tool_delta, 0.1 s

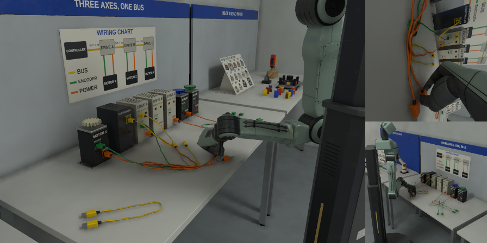R 139 503 1073, 42 73 54, -79 0 62, 2, tips 19 40 148, 21 70 150, 8 53 79, -13 49 70. Base. Camera 521, 0 32 95, 100 0 0

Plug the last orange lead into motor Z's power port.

R500500500500500500498t502517494i503483494m500501497r500501497
